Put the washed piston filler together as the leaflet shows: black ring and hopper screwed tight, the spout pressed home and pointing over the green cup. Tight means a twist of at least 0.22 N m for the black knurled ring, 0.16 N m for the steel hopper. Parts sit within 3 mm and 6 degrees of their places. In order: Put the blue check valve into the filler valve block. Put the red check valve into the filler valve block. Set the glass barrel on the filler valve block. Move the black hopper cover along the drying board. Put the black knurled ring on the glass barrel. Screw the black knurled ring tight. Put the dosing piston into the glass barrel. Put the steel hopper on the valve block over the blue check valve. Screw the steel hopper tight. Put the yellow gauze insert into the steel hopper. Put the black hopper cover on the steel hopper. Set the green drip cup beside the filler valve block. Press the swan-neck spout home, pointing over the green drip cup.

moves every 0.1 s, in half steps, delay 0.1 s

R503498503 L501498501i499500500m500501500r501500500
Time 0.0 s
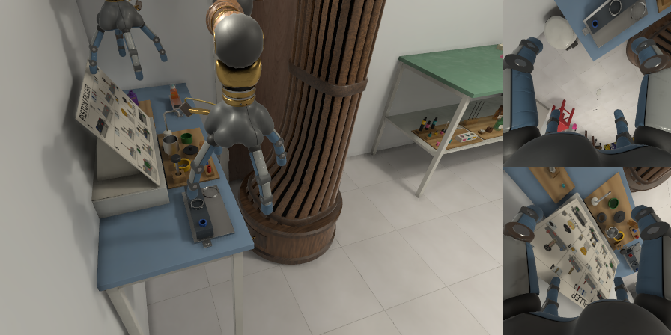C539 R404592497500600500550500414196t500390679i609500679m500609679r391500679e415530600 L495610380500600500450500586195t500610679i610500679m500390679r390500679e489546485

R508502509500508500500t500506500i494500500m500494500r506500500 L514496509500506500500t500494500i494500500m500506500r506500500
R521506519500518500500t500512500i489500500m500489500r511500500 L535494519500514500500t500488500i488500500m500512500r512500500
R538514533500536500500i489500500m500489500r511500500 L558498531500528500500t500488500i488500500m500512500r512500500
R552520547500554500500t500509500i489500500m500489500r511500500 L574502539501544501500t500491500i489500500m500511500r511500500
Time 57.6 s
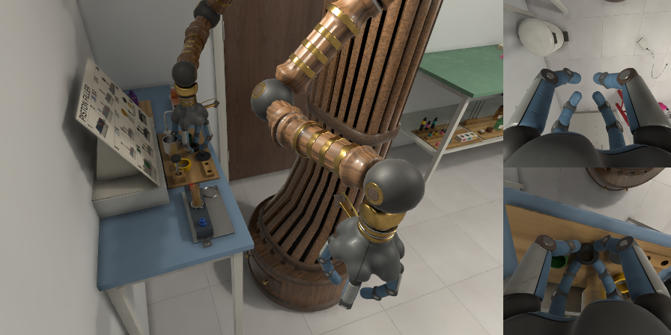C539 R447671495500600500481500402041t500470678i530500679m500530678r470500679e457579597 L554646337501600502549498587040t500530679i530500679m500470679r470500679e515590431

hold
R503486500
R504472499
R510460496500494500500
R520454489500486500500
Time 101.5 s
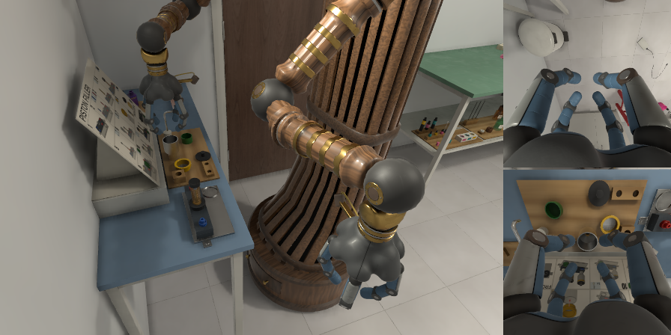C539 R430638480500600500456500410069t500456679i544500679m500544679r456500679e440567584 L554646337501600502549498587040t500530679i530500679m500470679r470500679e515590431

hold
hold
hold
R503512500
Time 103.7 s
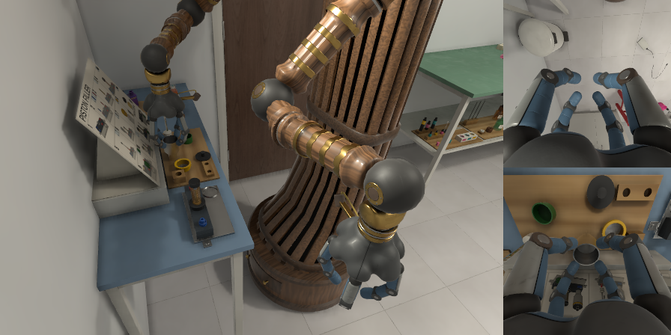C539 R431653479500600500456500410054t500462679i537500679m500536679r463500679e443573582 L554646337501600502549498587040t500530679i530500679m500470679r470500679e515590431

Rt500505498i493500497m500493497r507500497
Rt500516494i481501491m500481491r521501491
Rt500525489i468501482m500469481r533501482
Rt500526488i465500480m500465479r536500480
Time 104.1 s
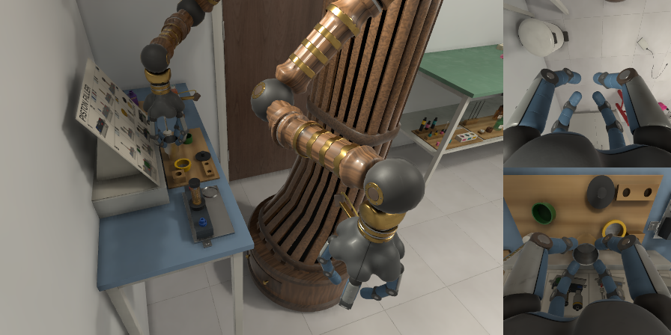C539 R431653479500600500456500410049t500463678i533500679m500532679r465500679e443573582 L554646337501600502549498587040t500530679i530500679m500470679r470500679e515590431

Ri466500480
hold
hold
R503484500i467500481e490490498
R503470500
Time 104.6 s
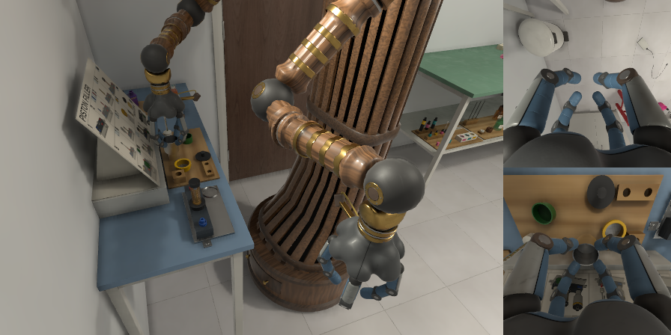C539 R431653479500600500456500410048t500464678i532500678m500531678r466501679e443573582 L554646337501600502549498587040t500530679i530500679m500470679r470500679e515590431

R503458500
R504452496500498500500
R509450483500492500500
R515452466500486500500
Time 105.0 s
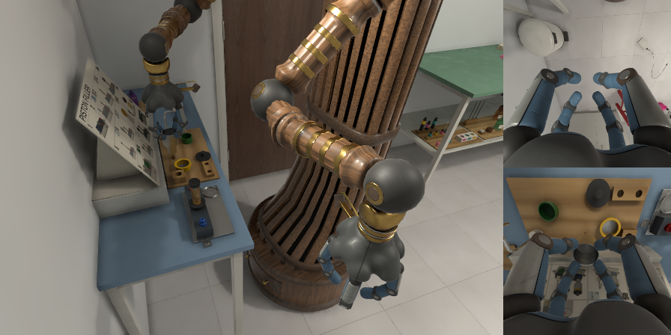C539 R431643478500600500458500409048t500464678i532500678m500531678r466501679e441570582 L554646337501600502549498587040t500530679i530500679m500470679r470500679e515590431

R523454447500474500500
R531456431500458500500e459466426
R532458421500442500500e455456416
R534460417500430500500e457452407
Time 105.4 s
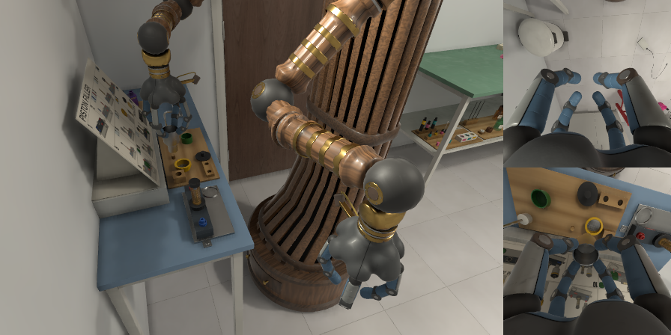C539 R436634465500600500482500402048t500464678i532500678m500531678r466501679e434565571 L554646337501600502549498587040t500530679i530500679m500470679r470500679e515590431

R535462416500420500500e463450405
R537462417500414500500e467446403
R538462416499410499500t500525487i467501481m499466480r535498480e475446402
R538464416499410499500e483450405
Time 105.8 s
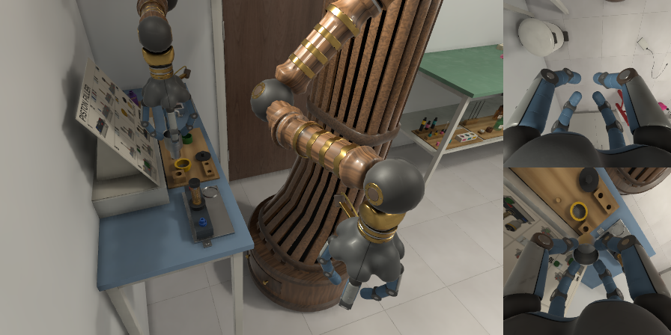C539 R444626446500600501544501410048t500464678i532500678m500531678r466501679e425553551 L554647337501600502549498587040t500530679i530500679m500470679r470500679e515590431

R539464417497410500500e490450407
R541464419497410500500e497452405
R541464419500410500500e504456407
R542466420500410500500e510458410
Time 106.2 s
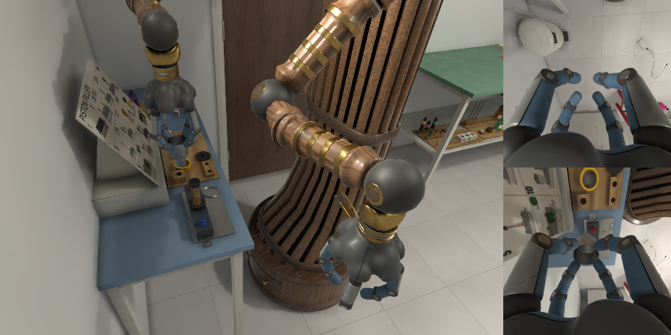C539 R451619429500600500588500452048t500464678i532500678m500532678r465500679e422542529 L554647337501600502549498587040t500530679i530500679m500470679r470500679e515590431

R541466424497412500500e514460417
R538470433497412500500e517464425
R535478444497410500500e518472435
R532486450499410499500e519476442
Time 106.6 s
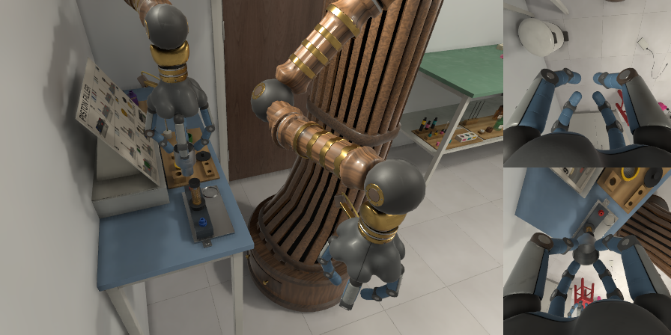C539 R460612410500600501596500528048t500464678i532500678m500532678r465500679e425532510 L554647337501600502549498587040t500530679i530500679m500470679r470500679e515590431

R529500455500416500500e523486444
R528512457499426501500e525496451
R523528464497438500500e523506461
R517538475497452500500
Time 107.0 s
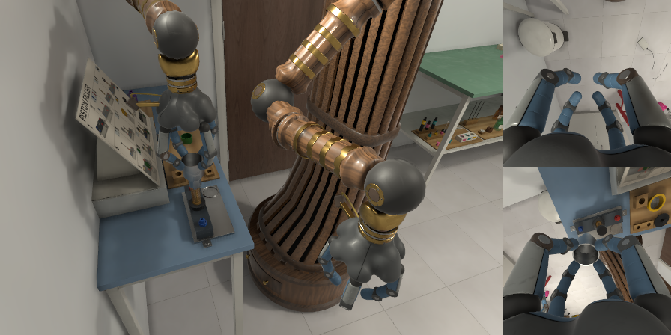C539 R467614399500600501563499578048t500464678i532500678m500532678r465500679e430529497 L554647337501600502549498587040t500530679i530500679m500470679r470500679e515590431

R512548486497468500500
R507552490499480501500i468500482m499467481r536499480
R504548496
R504540499
